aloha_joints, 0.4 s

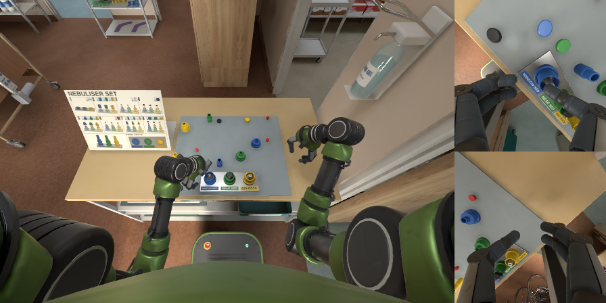R joints 20 4 128 37 -107 135, 455 -287 987, 0 0 -100, -72 -70 0, 34, tips 0 -26 145, 12 25 147, -12 25 146. L joints -12 -17 134 19 -79 154, 379 116 913, 1 -2 -100, 75 -66 3, 38, tips 0 28 130, 12 -27 131, -12 -27 131. Torso joints 643. Base. Head 0 60. Camera 99 -1 1632, 50 0 -87, 0 -100 0
[-0.217, -0.305, 2.338, 0.336, -1.386, 2.691, 0.30, 0.000, 0.028, 0.130, 0.012, -0.027, 0.131, -0.012, -0.027, 0.131, 0.346, 0.062, 2.232, 0.653, -1.871, 2.358, 0.27, 0.000, -0.026, 0.145, 0.012, 0.025, 0.147, -0.012, 0.025, 0.146, 0.643, 0.000, 0.000, 0.000, 0.000, 1.050]

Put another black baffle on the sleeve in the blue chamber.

[0.041, -0.413, 2.386, 0.300, -1.312, 2.713, 0.30, 0.000, 0.028, 0.130, 0.012, -0.027, 0.131, -0.012, -0.027, 0.131, 0.345, 0.063, 2.231, 0.652, -1.871, 2.357, 0.27, 0.000, -0.026, 0.146, 0.012, 0.025, 0.147, -0.012, 0.025, 0.147, 0.643, 0.000, 0.000, 0.000, -0.002, 1.050]
